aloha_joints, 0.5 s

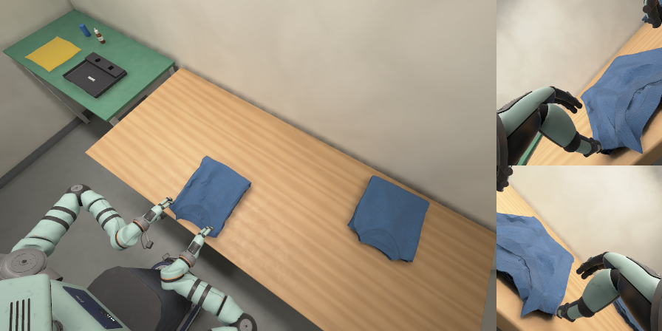R joints 63 52 -72 138 36 -120 132, 476 -116 86, 50 0 -87, 87 -1 50, 59, tips 13 4 105, 18 75 105, 3 75 105. L joints 61 47 -69 136 37 -123 130, 474 92 86, 50 -1 -87, -87 1 -50, 59, tips 13 -3 105, 18 -75 106, 4 -76 105. Torso joints 188. Base. Camera 458 -328 1048, 36 23 -90, 55 -84 1
[1.072, 0.815, -1.213, 2.372, 0.645, -2.140, 2.270, 0.74, 0.013, -0.003, 0.105, 0.018, -0.075, 0.106, 0.004, -0.076, 0.105, 1.097, 0.913, -1.252, 2.403, 0.634, -2.086, 2.304, 0.73, 0.013, 0.004, 0.105, 0.018, 0.075, 0.105, 0.003, 0.075, 0.105, 0.188, 0.000, 0.000, 0.000]

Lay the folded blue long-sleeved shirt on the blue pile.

[1.138, 0.826, -1.105, 2.251, 0.976, -2.012, 2.154, 0.74, 0.013, -0.003, 0.105, 0.018, -0.075, 0.106, 0.004, -0.076, 0.105, 1.179, 0.931, -1.163, 2.279, 0.969, -1.929, 2.169, 0.73, 0.013, 0.004, 0.105, 0.017, 0.075, 0.105, 0.003, 0.076, 0.105, 0.189, 0.000, 0.000, 0.000]
